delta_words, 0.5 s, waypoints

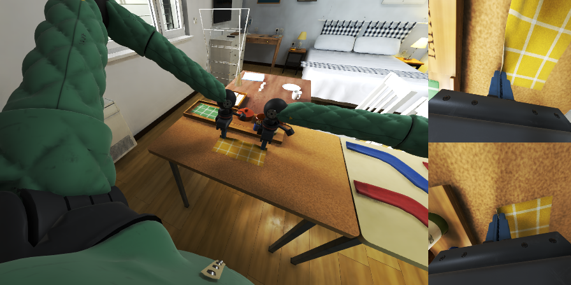R 242 509 496, 0 100 -2, -40 -2 -92, 2. L 51 508 581, -1 100 -2, -40 -2 -92, 2. Base. Camera 527, 0 69 72, 100 0 0

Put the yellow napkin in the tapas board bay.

R left 41 up 127 away 33 cw 1 close 1 L left 41 up 127 away 35 tipaway 1 close 2 B500500500
